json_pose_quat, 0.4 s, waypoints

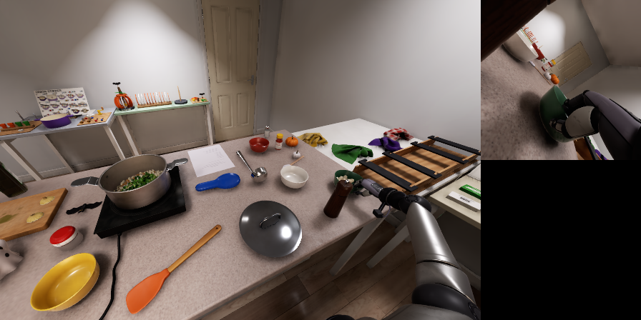R 372 -695 950, 48 -14 -87, 86 -12 49, 0, tips 15 35 104, 18 46 105, 4 44 104, -11 42 103. Base. Head -24 35. Camera 130 -40 1466, 74 -33 -58, -41 -91 0
{"arm": {"position": [0.372, -0.695, 0.950], "rotation": [0.217, 0.735, 0.627, 0.140], "gripper": 0.000, "thumb": [0.015, 0.035, 0.104], "index": [0.018, 0.046, 0.105], "middle": [0.004, 0.044, 0.104], "ring": [-0.011, 0.042, 0.103]}, "base": [0.000, 0.000, 0.000], "head": [-0.424, 0.618]}

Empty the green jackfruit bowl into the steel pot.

{"arm": {"position": [0.367, -0.693, 1.004], "rotation": [0.219, 0.735, 0.626, 0.141], "thumb": [0.017, 0.066, 0.085], "index": [0.016, 0.025, 0.094], "middle": [0.004, 0.037, 0.100], "ring": [-0.009, 0.037, 0.100]}}
